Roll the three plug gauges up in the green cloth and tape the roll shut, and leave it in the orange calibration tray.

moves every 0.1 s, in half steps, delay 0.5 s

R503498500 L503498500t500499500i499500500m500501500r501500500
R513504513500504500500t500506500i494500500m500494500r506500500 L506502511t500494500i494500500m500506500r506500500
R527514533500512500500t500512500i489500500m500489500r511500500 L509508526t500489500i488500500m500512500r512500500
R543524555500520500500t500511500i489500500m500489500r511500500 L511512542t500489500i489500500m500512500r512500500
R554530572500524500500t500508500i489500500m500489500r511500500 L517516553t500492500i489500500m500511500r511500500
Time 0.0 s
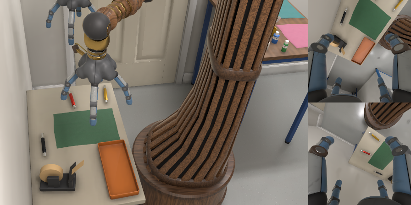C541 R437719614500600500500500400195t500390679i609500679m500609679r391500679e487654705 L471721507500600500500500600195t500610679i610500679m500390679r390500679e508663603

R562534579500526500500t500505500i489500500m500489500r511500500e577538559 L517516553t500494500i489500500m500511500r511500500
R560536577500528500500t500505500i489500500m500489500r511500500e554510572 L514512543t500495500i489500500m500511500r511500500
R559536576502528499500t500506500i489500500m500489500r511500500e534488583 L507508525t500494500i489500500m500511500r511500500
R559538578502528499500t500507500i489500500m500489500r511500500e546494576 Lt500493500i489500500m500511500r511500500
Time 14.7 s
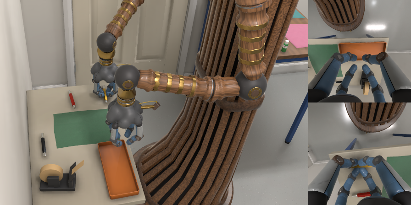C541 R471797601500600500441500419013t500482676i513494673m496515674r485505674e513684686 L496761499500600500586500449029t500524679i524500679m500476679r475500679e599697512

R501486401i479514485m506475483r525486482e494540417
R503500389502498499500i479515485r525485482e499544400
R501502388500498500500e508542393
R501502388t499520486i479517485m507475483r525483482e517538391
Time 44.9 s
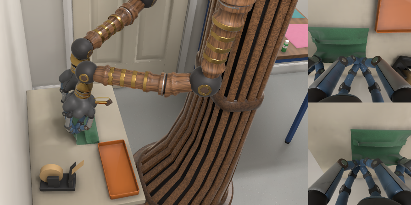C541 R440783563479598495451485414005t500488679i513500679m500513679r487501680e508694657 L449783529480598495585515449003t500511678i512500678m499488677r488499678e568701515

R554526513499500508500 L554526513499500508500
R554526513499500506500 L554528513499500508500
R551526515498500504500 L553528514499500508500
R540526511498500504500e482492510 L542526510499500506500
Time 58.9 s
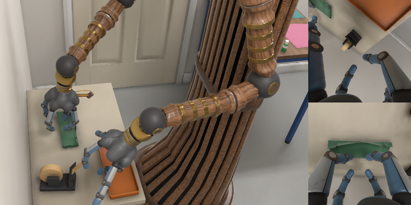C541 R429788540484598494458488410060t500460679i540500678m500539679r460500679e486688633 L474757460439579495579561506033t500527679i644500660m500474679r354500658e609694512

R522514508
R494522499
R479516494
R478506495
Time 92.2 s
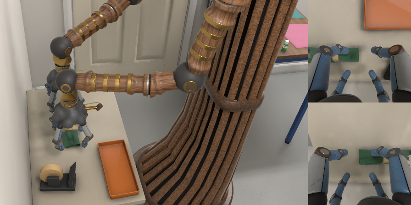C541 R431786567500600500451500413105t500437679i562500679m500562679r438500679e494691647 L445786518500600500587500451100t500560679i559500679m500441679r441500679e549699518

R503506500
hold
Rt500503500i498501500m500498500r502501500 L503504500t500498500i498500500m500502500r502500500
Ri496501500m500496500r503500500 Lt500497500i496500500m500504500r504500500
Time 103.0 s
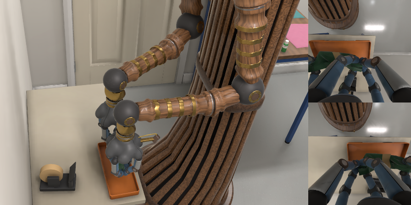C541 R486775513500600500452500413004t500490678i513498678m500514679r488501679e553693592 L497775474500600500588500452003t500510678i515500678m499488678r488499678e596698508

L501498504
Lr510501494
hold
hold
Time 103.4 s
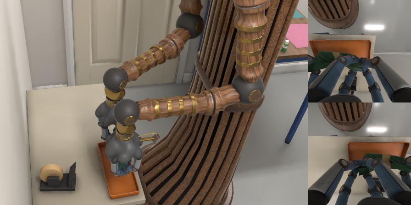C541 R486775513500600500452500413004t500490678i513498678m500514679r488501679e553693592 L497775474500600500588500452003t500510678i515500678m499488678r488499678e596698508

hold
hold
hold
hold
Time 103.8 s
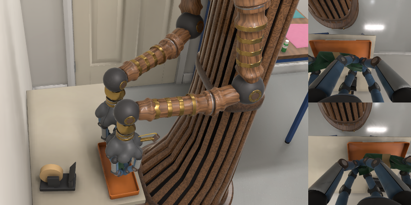C541 R486775513500600500451500413004t500490678i513498678m500514679r488501679e553693593 L497776475500600500588500452002t500510678i515500678m499488678r489499678e596698508

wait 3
R503518503 L503520503
R503540503e490502500 L504542505
R501552504 L504550505
R501552504 L500550503
R501550502 L500550503
R501546502 L501546502
R503536503 L504536502
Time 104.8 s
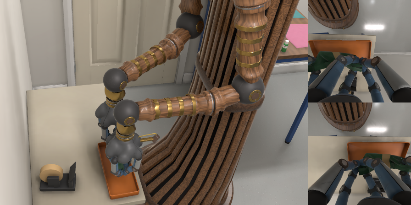C541 R486777513500600500452500413004t500490678i513498678m500514679r488501679e553693592 L497777475500600500588500452002t500510678i515500678m499488678r489499678e596698508

R503526503r512499493 L504524502i489500494m501509495
R503514503t500502498i494502496m500494496r507499496 L503512503t500498497i494500496m501505496r505501496
Rt500494500i503502499m500502499r497499499 Lt500506499i502500499m502496499r496501499
Rt500488501i509502501m500508500r490499500 Lt500512501i508499501m502490501r490501501
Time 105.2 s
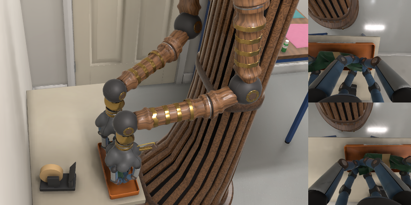C541 R486790513500600500452500413004t500490678i513498678m500514679r488501679e550693590 L497791475500600500588500452002t500510678i515500678m499488678r489499678e593699508

Rt500488501i510502501m500509500r489499500 Lt500512502i510499503m502489502r489500502
Rt500493501i511502502m500509501r491500501 Lt500508501i512499504m502490502r492500501
Ri510503503m500504501r496500501 Lt500502500i513500505m502492502
Ri509504503m500501501 Li514500506m502494502r499500500
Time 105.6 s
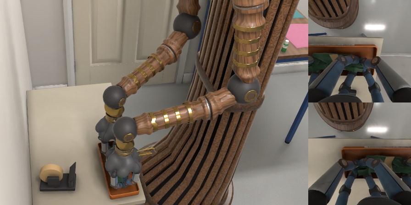C541 R486795513500600500452500413005t500489678i513498678m500514678r488501679e550692590 L497795475500600500588500452004t500511678i514501677m498488677r488500678e593699508

Ri508504503 Li515500507m503495502
Ri507504503 Li516499507
Li517499507m502498501
Li518499508m501500501
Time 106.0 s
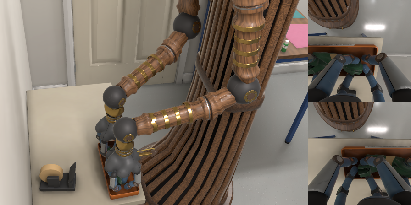C541 R486795514500600500452500412026t500477679i519498677m500523678r478500678e549692590 L497795475500600500588500452026t500524679i515500675m499478678r478500678e593699508

Ri505503503 Li518498508
Li519498508m500501500
Li519497508m500502500
Ri503503502 Li520497508m499502499
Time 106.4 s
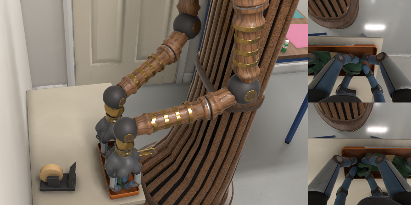C541 R486795514500600500452500412027t500477679i524500678m500523679r477500679e549692590 L497795475500600500588500452030t500523679i517501675m501474679r477500679e593699508

Li520496508m499502499
Li520496509
Ri502502501 Li521496509
R501486502 L502494506
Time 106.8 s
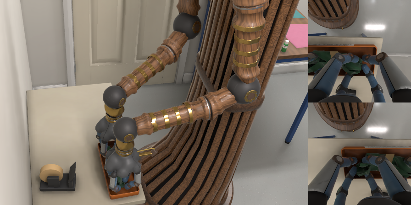C541 R486795514500600500452500412027t500477679i525500680m500523679r477500679e549692590 L497794475500600500588500452029t500523679i520502677m501475680r477500679e593699508

R501464502 L502474506i522495508
R503448503e505504516 L505452503i516496505
R506438508i501501500e505506522 L510438500i505498501
R515440524i498498499 L523440494i489502496
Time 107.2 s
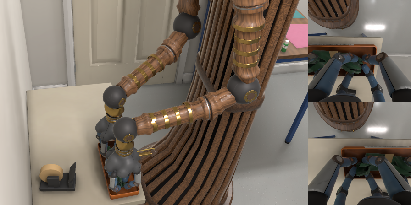C541 R486795513500600500452500412027t500477679i524501680m500523679r477500679e549692590 L497794475500600500588500452027t500523679i520501678m500477679r477500679e593699508

R524448539e498522564 L538446487i484503494e536490491
R529454548i498498499e471528588 L549450481i485503494
R528460547e454524589 L547456482
R525466544e445518581 L543464483
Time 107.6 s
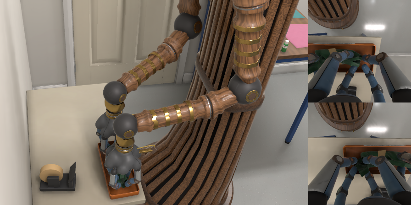C541 R486787514500600500451500413027t500477679i526502681m500523679r477500679e551694594 L498787475500600500588500452027t500523679i541497686m500477679r477500679e596698508

R524468539e431512577 L540468483
R523468538e414506575 L540468483
R522466539 L540468483
R520472540 L535470487
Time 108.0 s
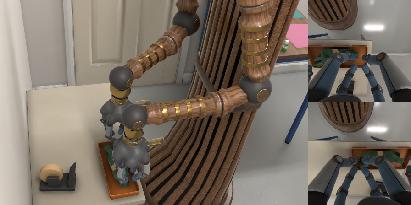C541 R491775521499600499451499413027t500477679i524500680m500523679r477500679e546699612 L506776471499600499588500452027t500523679i525500680m500477679r477500679e605695507

R515484524 L523482494
R506496511
hold
hold
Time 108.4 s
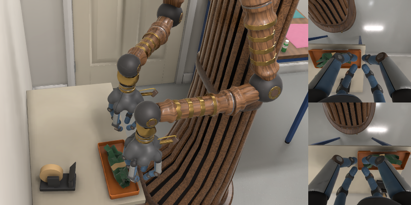C541 R496768529498600500452499413027t500477679i523500679m500523679r477500679e527701630 L514768467499600500588500452027t500523679i523500679m500477679r477500679e612692507

hold
hold
R502498506 L501496504
L501496504
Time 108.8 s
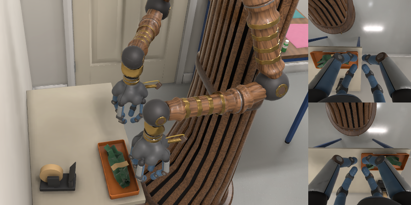C541 R499765533499600500451499413027t500477679i523500679m500523679r477500679e522700634 L518765466500600500588500452027t500523679i523500679m500477679r477500679e614692507

R501500504 L501498504
R500500503
hold
hold
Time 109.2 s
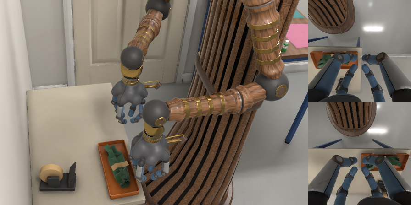C541 R499765533500600500451500413027t500477679i523500679m500523679r477500679e522700634 L518766466500600500588500452027t500523679i523500679m500477679r477500679e614692507

hold
hold
hold
hold
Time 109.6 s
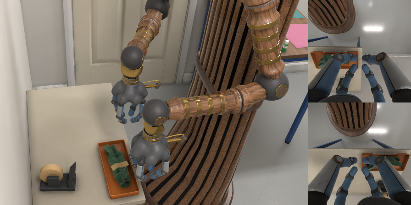C541 R498765533500600500451500413027t500477679i523500679m500523679r477500679e522700635 L518765466500600500588500452027t500523679i523500679m500477679r477500679e614692507

hold
hold
hold
hold
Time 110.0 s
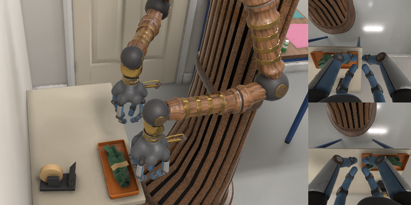C541 R498765533500600500451500413027t500477679i523500679m500523679r477500679e522700635 L518765466500600500588500452027t500523679i523500679m500477679r477500679e614692507

hold
hold
hold
hold
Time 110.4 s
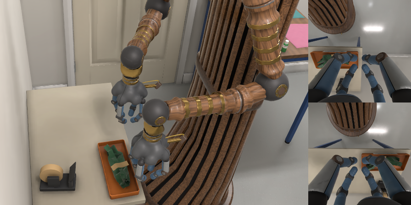C541 R498765533500600500452500413027t500477679i523500679m500523679r477500679e522700635 L518765466500600500588500452027t500523679i523500679m500477679r477500679e614692507

done
